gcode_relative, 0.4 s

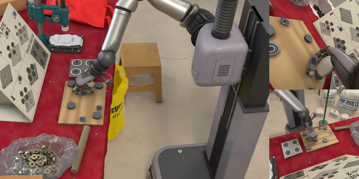R 546 -99 8, 0 0 -100, 100 4 0, 10, tips 15 23 91, 15 54 91, 5 37 56, -9 34 51. Base. Camera 586 1229 1322, -13 -71 -70, -99 14 4

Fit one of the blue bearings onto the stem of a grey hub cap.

G91 G1 X1.0 Y-5.2 Z29.3 A0.0 B0.0 C0.0 S0.0
M100 (middle) 0.0 1.0 -1.9
M100 (ring) 0.0 0.5 -1.4
